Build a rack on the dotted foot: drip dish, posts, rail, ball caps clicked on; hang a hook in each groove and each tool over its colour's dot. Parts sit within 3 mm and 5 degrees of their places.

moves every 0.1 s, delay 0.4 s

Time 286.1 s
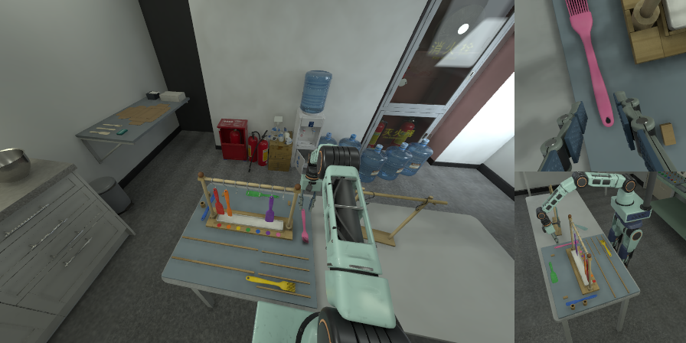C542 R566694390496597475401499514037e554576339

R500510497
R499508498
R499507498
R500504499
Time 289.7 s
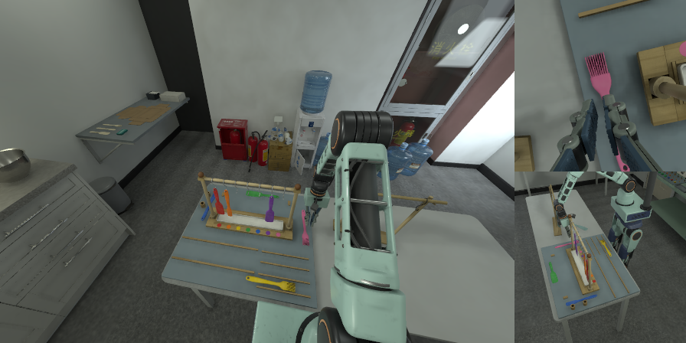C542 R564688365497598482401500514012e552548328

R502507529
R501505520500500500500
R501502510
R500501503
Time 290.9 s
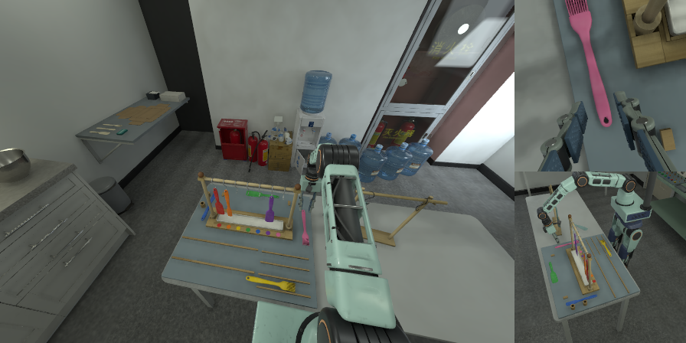C542 R565694389496597474401499512037e553574338

R500517495
R500513496
R500509498
R499508498
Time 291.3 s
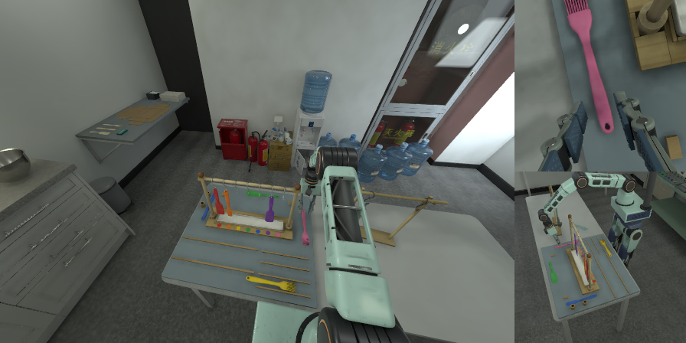C542 R565699387496597474401499512037e553576339

R499508498
R500505499
hold
R500501500500500500474
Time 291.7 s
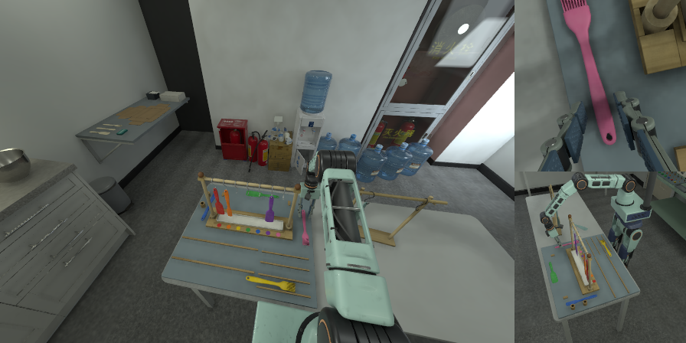C542 R565704386496597474401499513037e553579339

hold
hold
hold
hold
hold
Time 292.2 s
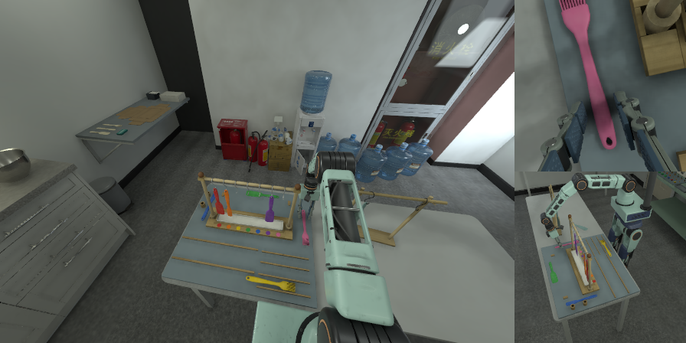C542 R565706386496597474401499513037e553580340

hold
hold
hold
hold
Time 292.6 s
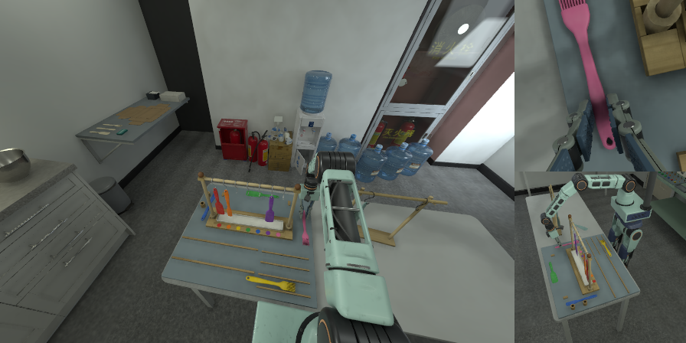C542 R565706385496597474401499513018e553580340

R500489500
R500478498
R500474489501500500500
R499475477502500500500
R498476464503500500500
R497477454503500499500
R496478449504501499500
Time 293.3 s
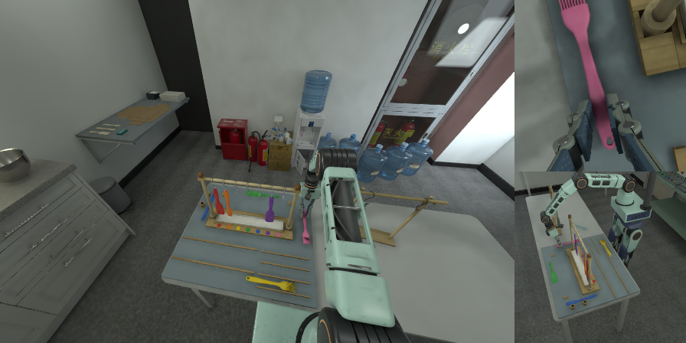C542 R565701385496597475401499513018e553576339

R496478447503501500500
R497479447503500500500
R497479448503500499500
R496478447503500499500
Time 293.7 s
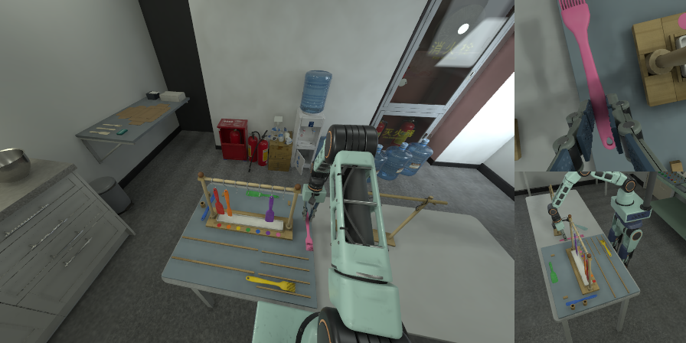C542 R564691370497598480401500513018e552555331

R495476449503500500500
R491469456504501500500
R486462466505501499500
R480456481504500499500
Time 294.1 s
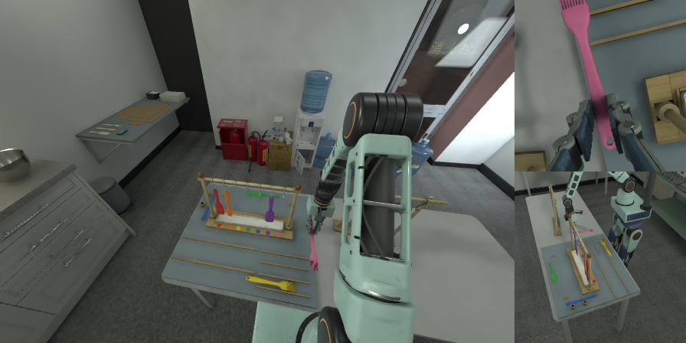C542 R563681347498599488401500514018e552535317

R476453496504500499500
R475452507504500500500
R474452512504500500500
R475454514504500500500
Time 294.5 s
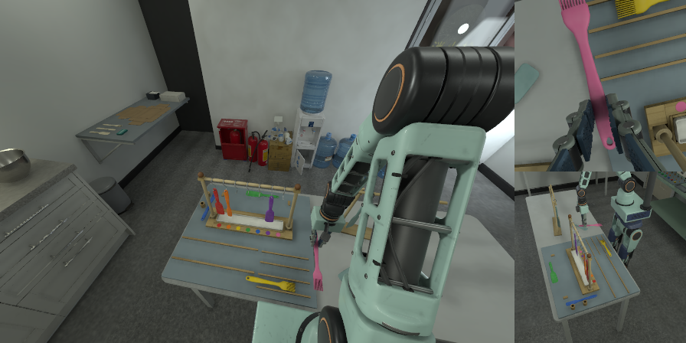C542 R559668328499600496401500515018e548518297

R476457514503501500500
R482467510502501500500
R488478507502500500500
R494489505
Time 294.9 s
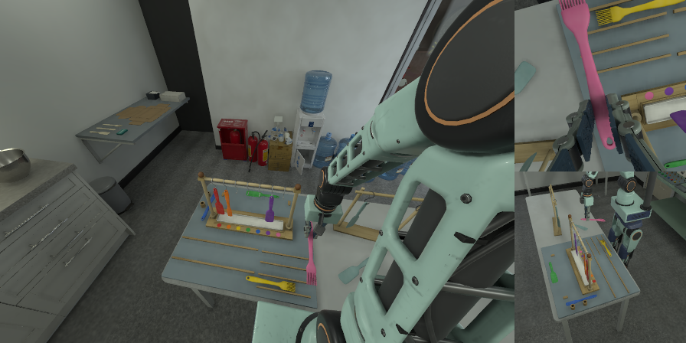C542 R548647329501600504401500515018e541508274

hold
hold
R500500500
B499500500
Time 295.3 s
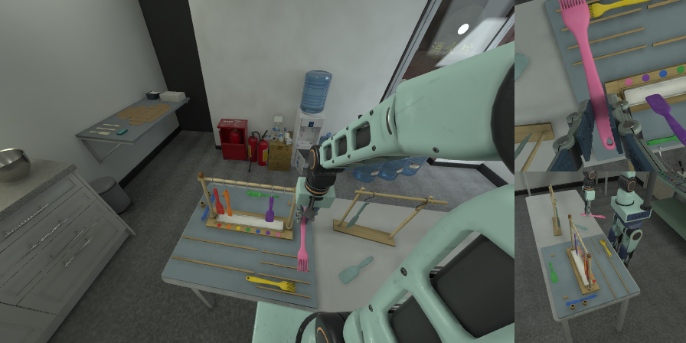C542 R540632334501600509401500515018e539505261

B492500500
B479500500
B464500500
B452501500
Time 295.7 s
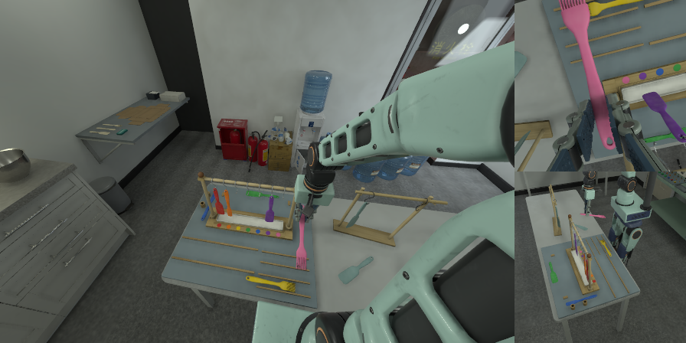C542 R540632334501600508401500515018e539505261

B445501500
B443501500
B445501500
B453500500
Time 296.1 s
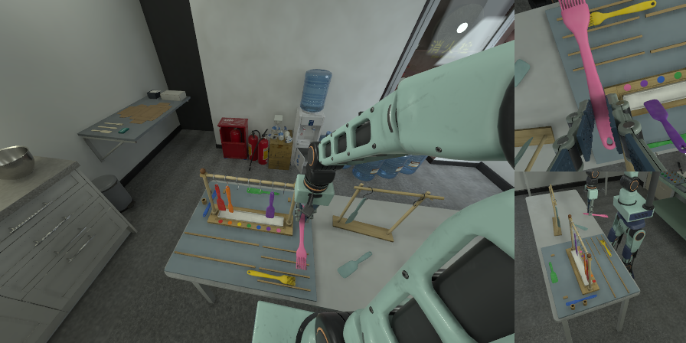C542 R540632334501600508401500515018e538505258

B463500500
B477500500
hold
hold
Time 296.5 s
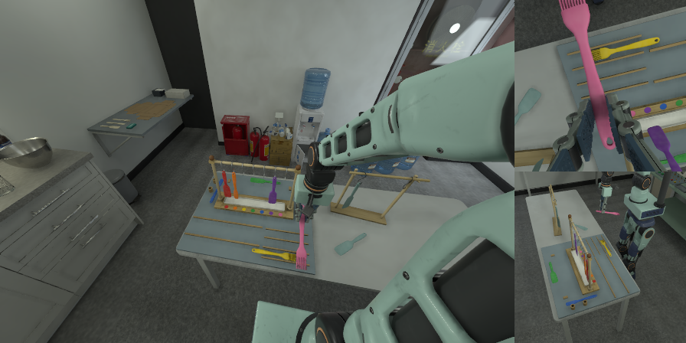C542 R540632334501600509401500515018e539505262

hold
hold
hold
hold
